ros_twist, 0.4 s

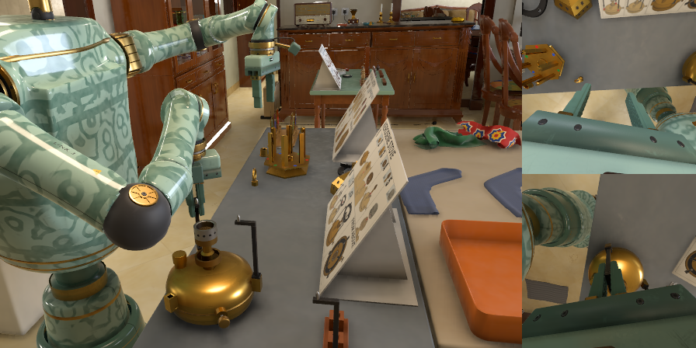R 307 11 166, 0 1 -100, 88 47 1, 8. L 393 365 316, 0 0 -100, -29 -96 0, 62. Base. Camera 604 -757 571, -18 91 -38, 98 18 -4

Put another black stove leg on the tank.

right_twist: {linear: {x: 0.000, y: 0.000, z: 0.003}, angular: {x: 0.00, y: 0.00, z: 0.00}}
right_gripper: {position: 0.000}
left_twist: {linear: {x: 0.000, y: 0.000, z: 0.000}, angular: {x: 0.00, y: 0.00, z: 0.00}}
left_gripper: {position: 0.062}
cmd_vel: {linear: {x: 0.000, y: 0.000}, angular: {z: 0.000}}
